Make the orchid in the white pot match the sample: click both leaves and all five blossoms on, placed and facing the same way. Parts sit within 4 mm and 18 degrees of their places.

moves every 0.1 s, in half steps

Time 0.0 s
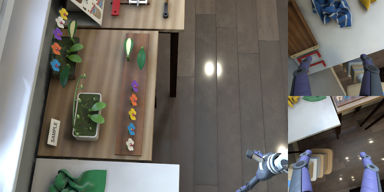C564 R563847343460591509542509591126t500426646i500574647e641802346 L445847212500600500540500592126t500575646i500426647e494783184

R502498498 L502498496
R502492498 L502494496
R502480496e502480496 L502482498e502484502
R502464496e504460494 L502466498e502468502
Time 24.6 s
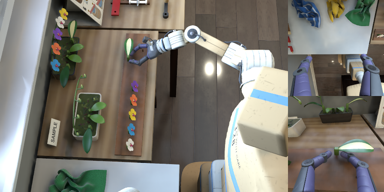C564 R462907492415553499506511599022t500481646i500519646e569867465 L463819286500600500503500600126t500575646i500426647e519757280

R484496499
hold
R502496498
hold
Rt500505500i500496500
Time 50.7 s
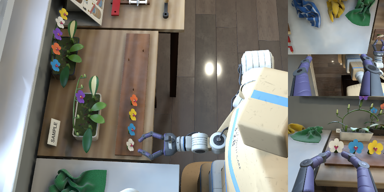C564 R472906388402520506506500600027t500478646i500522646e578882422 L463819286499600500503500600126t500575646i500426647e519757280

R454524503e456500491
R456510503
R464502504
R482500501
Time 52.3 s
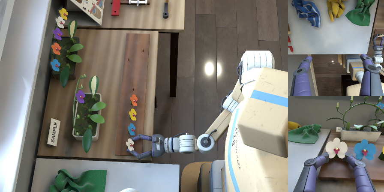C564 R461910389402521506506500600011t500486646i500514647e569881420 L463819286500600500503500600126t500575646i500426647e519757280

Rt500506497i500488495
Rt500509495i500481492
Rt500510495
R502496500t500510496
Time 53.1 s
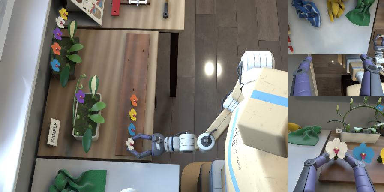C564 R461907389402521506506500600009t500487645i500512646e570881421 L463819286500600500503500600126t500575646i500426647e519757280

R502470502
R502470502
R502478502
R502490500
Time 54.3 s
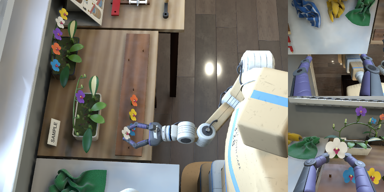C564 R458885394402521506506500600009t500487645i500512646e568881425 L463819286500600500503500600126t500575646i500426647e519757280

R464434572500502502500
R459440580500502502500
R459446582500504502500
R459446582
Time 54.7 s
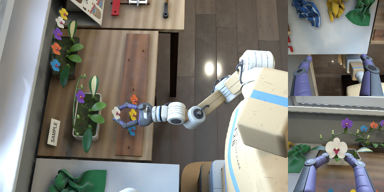C564 R449874411402520508508500600009t500487645i500512646e561879435 L463819286500600500503500600126t500575646i500426647e519757280

R459448580500502500500
R459448580500502500500e462468568
R459448580500504500500e462464568
R455450578e464464560
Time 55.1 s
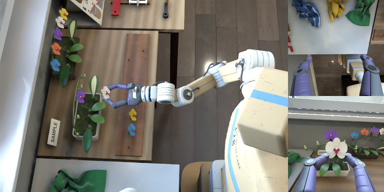C564 R440863428403520510510500599009t500487645i500512646e554873449 L463819286500600500503500600126t500575646i500426647e519756280

R446460565
R435468550
R430480532500500500500
R429492516
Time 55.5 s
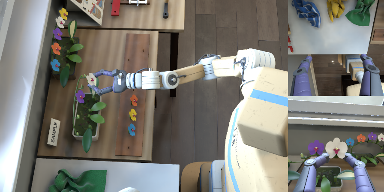C564 R426858438403520511511500599009t500487645i500512646e545867454 L463819286499600500503500600126t500575646i500426647e519756280

R444498505
R460498500
R480498497
hold
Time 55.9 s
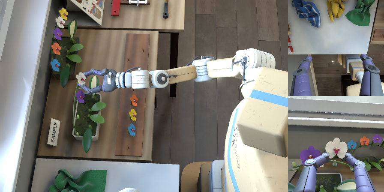C564 R418859438403520511511500599009t500487645i500512646e538865451 L463819286500600500503500600126t500575646i500426647e519756280

hold
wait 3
R502498496
hold
R502496498
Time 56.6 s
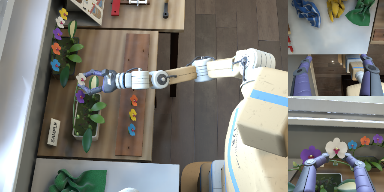C564 R418859438403520510511500599009t500487645i500512646e538865450 L463819286500600500503500600126t500575646i500426647e519756280

hold
hold
R502506498
R502514498e500498502
R504518500
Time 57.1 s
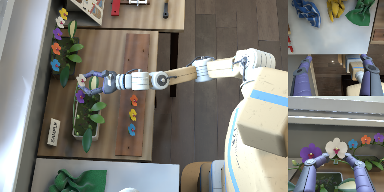C564 R418861437403520510511500599009t500487645i500512646e538865450 L463819286500600500503500600126t500575646i500426647e519756280

R504516502
R502516500
R502516498
R502512498
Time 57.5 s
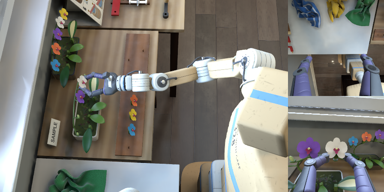C564 R418865438403520510511500599009t500487645i500512646e539866450 L463819286500600500503500600126t500575646i500426647e519756279

R502510498
hold
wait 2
Rt500505498i500492497
R502498500t500499500i500499500
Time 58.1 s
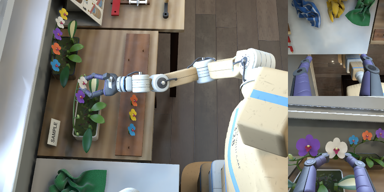C564 R418866438403520511511500599009t500487645i500512646e540866450 L463819286500600500503500600126t500575646i500426647e519756279

Rt500498500i500502500
Rt500496500i500504500
R502498498t500493500i500508500
Rt500493500i500508500
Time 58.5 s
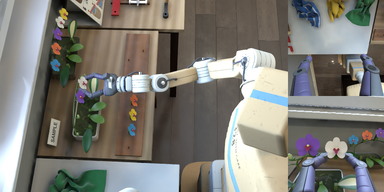C564 R418866438403520511511500599020t500481645i500517646e540866450 L463819286500600500503500600126t500575646i500426647e519756279

R502496498t500496500
Ri500503500
Ri500501500
R506498498
R514498499
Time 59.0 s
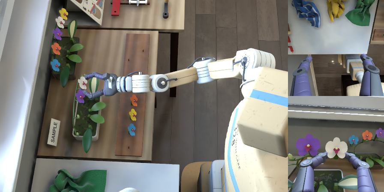C564 R418866438403520510511500599027t500478645i500522646e540866450 L463819286500600500503500600126t500575646i500426647e519756279

R530498498
R546498497
R562498496
R574510496e555514523
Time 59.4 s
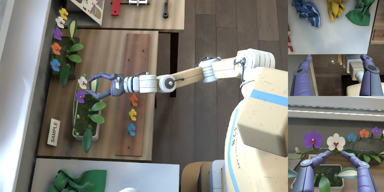C564 R427867437403520510511500599027t500478645i500522646e547869452 L463819286500600500503500600126t500575646i500426647e519756279

R584530497
R590544499500498500500
R592550499
R596556500500498500500t500500501
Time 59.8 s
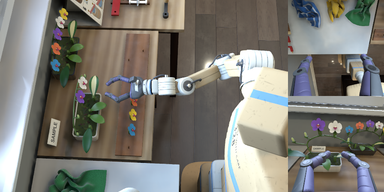C564 R445875437403521509509500600027t500478645i500522646e564872457 L463819286500600500503500600126t500575646i500426647e519757280

R594556500500498500500
R592556499e581492515
R592556499500498500500e577488515
R588554499500496502500
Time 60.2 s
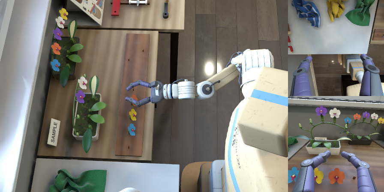C564 R464887437403521508508500600027t500478646i500522646e581871460 L463819286500600500503500600126t500575646i500426647e519756280

R584552501
R568540500
R552530499
R530516498
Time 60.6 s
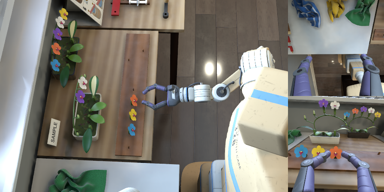C564 R479896437402520506507500600027t500478646i500522646e594868460 L463819286500600500503500600126t500575646i500426647e519757280

R514506499
hold
hold
R500496498500498500500
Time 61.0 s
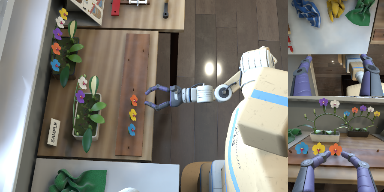C564 R480898437402520507507500600027t500478646i500522646e595868460 L463819286500600500503500600126t500575646i500426647e519757280

hold
hold
R494512500
R484528499
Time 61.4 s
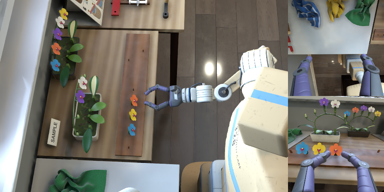C564 R480899437402520506506500600027t500478646i500522646e594868460 L463819286500600500503500600126t500575646i500426647e519757280

R474542498
R464548500
R456540501500500498500
R454524501
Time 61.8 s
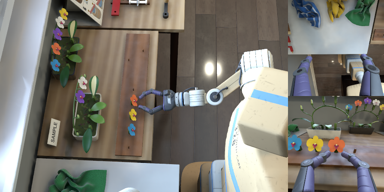C564 R472908437402520506506500600027t500478646i500522646e587873456 L463819286500600500503500600126t500575646i500426647e519757280

R460510502
R466502502
R480498501
R494496500
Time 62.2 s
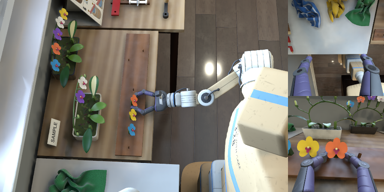C564 R465910438402521506506500600027t500478646i500522646e581874454 L463819286500600500503500600126t500575646i500426647e519757280

hold
hold
Rt500506500i500495500
hold
Rt500506500
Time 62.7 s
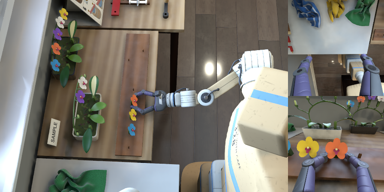C564 R465910438402521506506500600020t500482646i500519646e581874454 L463819286500600500503500600126t500575646i500426647e519757280

Rt500506500i500495500
Rt500506500i500495500
Rt500506500
Rt500502499i500499500
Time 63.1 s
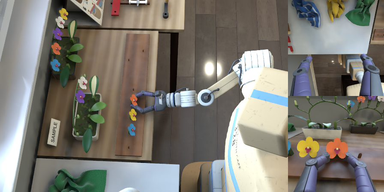C564 R465910438402521506506500600011t500487647i500515647e581874454 L463819286500600500503500600126t500575646i500426647e519757280

Rt500505497i500493497
Rt500510495i500486494
Rt500513494i500482492
R502494500
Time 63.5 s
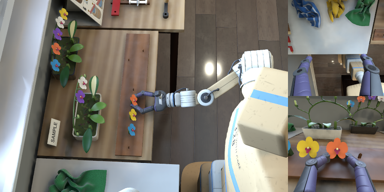C564 R465910438402521506506500600009t500488646i500513646e581874454 L463819286500600500503500600126t500575646i500426647e519757280

R502486498
R502478498e497496510
R502474498e497494512
R502470500e499494510
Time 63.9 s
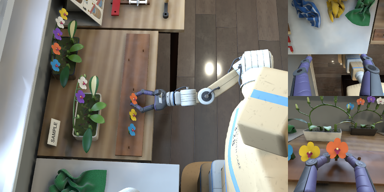C564 R465906438402521506506500600009t500489646i500514646e581873455 L463819286500600500503500600126t500575646i500426647e519757280

R502468500e499494510
R502468500e499496510
R502480498e498498506
R502490498
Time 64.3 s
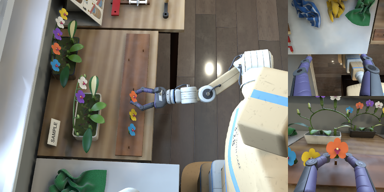C564 R465901438402521506506500600009t500489646i500514646e582872458 L463819286500600500503500600126t500575646i500426647e519757280

hold
hold
R500480500
R500462498
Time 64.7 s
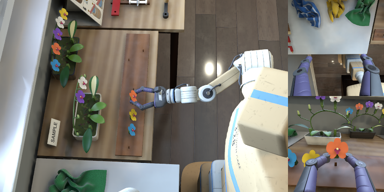C564 R464899438402521506506500600009t500489646i500514646e582872458 L463819286500600500503500600126t500575646i500426647e519757280

R494440492
R487426481
R470418466502502502500
R455420451502504502500
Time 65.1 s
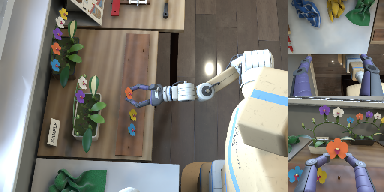C564 R460885433402521507507500600009t500489646i500514646e579873458 L463819286500600500503500600126t500575646i500426647e519757280

R445430439500504500500e426528438
R440436432500504500500e414524425
R440440432502504500500
R440442432502504500500
